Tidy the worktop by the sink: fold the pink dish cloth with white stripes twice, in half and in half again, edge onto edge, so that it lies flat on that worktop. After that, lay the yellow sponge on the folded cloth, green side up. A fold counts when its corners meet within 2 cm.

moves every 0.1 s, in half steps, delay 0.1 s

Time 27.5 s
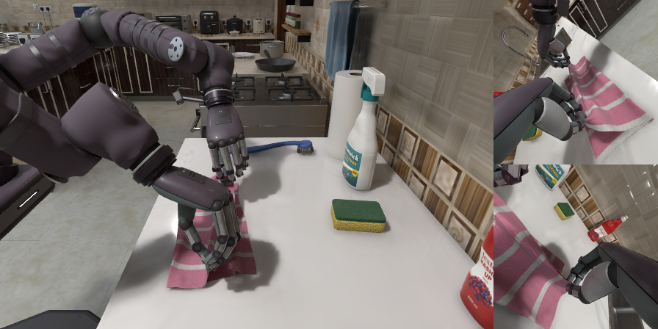C528 R483584337510596475599491506000t515536640i521548641m505544642r487543636l472544621e387478306 L485582396515599502491500600000t513465640i523457641m503454642r487458636l472456621e400511470

R446460501501492494500 L412450497502494484500
R446462501501492494500 L412452497502494484500
R445460503501492494500 L412452497502494484500
R445460503501492494500 L414452498502492484500
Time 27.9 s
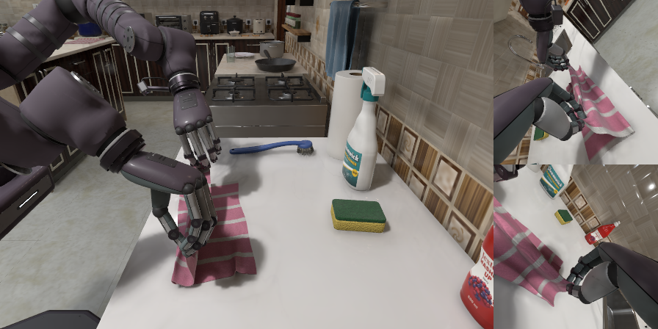C528 R475577337515596476599487511000t515536640i521548641m505544642r487543636l472544621e377473303 L472573396525597503487500599000t513465640i523457641m503454642r487458636l472456621e385495473

R447462503501492494500 L414452498504492484500
R454466501501494494500 L426458497503494486500
R462474500 L440468498503496488500
R476484500500498498500 L462480498
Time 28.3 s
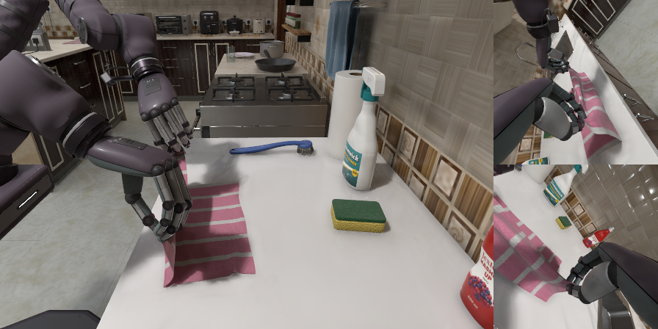C528 R467571338520595477598484515000t515536640i521548641m505544642r487543636l472544621e368469300 L458565396534594506483500599000t513465640i523457641m503454642r487458636l472456621e368481470

L480490500500498496500
hold
hold
hold
